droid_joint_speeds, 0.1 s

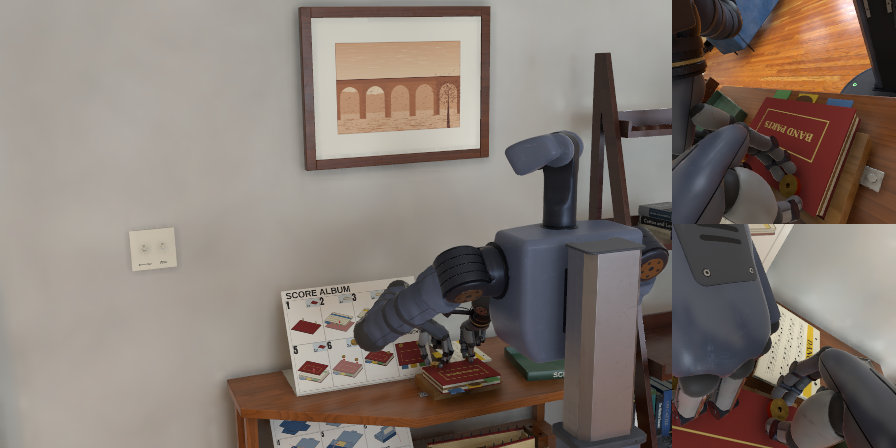R joints 27 7 -52 102 -7 -96 61, 498 -9 70, 0 0 -100, 98 -20 0, 19, tips 15 30 125, 23 64 126, 6 64 126, -10 40 66, -21 39 60. L joints 48 25 -52 76 87 -92 -86, 494 101 70, 0 0 -100, 55 83 0, 22, tips 15 -28 124, 24 -65 125, 7 -65 125, -10 -40 66, -21 -39 59. Torso joints 731. Base. Camera -1315 901 886, 94 -27 -20, -28 -96 -3

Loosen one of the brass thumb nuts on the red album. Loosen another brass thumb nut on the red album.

[0.00, 0.00, 0.00, 0.00, 0.00, 0.00, 0.00, 0.95, 0.000, 0.053, -0.007, 0.001, 0.018, -0.008, 0.000, -0.017, -0.006, 0.000, 0.000, 0.000, 0.000, 0.000, 0.000, -0.01, 0.02, 0.00, 0.05, -0.03, 0.03, 0.07, 0.95, 0.000, 0.000, 0.000, 0.000, 0.015, 0.000, 0.000, 0.021, 0.001, 0.000, 0.000, 0.000, 0.000, 0.000, 0.000, 0.000, 0.000, 0.000, 0.00]
